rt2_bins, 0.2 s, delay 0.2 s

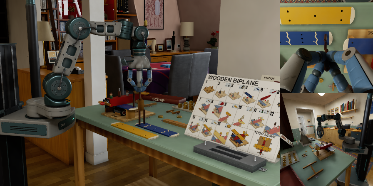R 516 126 188, 1 0 -100, -16 99 0, 4, tips 0 -10 158, 12 0 157, 0 13 158, -12 0 157. Base. Camera 850 -1364 470, -21 96 -20, 98 22 0

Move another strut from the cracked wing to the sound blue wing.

0 110 141 123 127 128 129 255 128 128 128 128 128 128 128 128 128 128 128 128 128 128 128
